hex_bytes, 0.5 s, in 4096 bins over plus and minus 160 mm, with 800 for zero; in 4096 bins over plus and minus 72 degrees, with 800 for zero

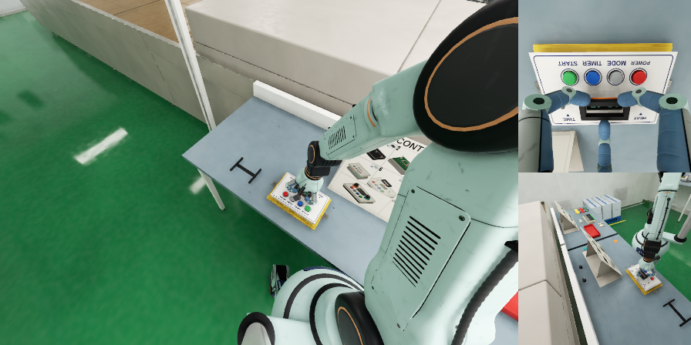R 171 629 284, -3 100 -1, -39 0 92, 44, tips 0 -30 133, 25 14 132, -27 15 133. Base. Camera 1536, 0 86 51, 100 0 0

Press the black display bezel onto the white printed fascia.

7CC7EA8A27FE8077F8CBA800800800800800800800800800800800800
